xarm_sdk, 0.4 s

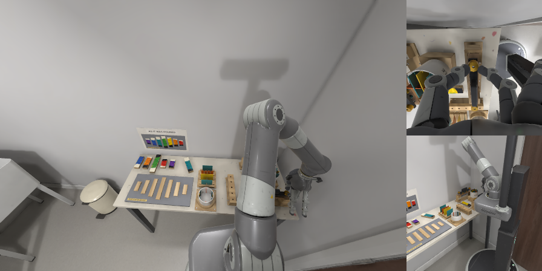R 321 -400 150, 0 0 -100, -96 27 0, 16, tips 0 -21 176, 30 125 157, 0 18 178, -30 125 157. Base. Camera 23 146 922, 73 -10 -67, -13 -99 0
arm.set_servo_cartesian([321.1, -399.7, 150.2, -179.9, -0.1, -105.4])
arm.set_gripper_position(89)
arm.move_thumb(0.0, -21.2, 175.6)
arm.move_index(30.3, 124.8, 156.8)
arm.move_middle(0.0, 18.1, 178.1)
arm.move_ring(-30.3, 124.6, 156.9)
base.move(0.0, 0.0, 0.0)

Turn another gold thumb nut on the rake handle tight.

arm.set_servo_cartesian([321.8, -401.0, 140.9, -179.9, -0.1, -77.6])
arm.set_gripper_position(88)
arm.move_thumb(0.0, -20.4, 176.0)
arm.move_index(30.3, 126.1, 156.2)
arm.move_middle(0.0, 17.5, 178.2)
